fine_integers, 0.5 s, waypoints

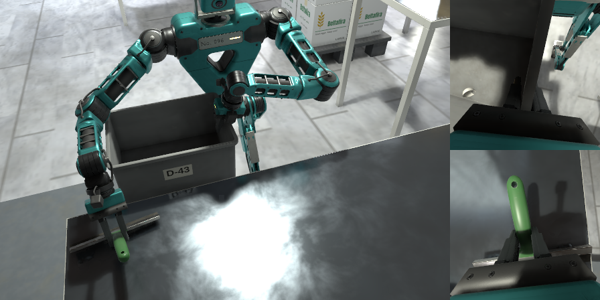R 616 -442 854, 54 7 -84, 19 -98 3, 28. L 274 -60 865, -25 -22 -94, 1 97 -23, 20. Camera 1256 -281 1671, -72 17 -67, 27 96 -6
61604,-44234,85394,-29764,-2954,-8875,2816,27405,-5973,86523,-515,-28720,3288,1954

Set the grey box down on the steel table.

62225,-43003,83263,-30458,-4767,-4065,0,27534,5452,90357,-590,-28611,4083,143
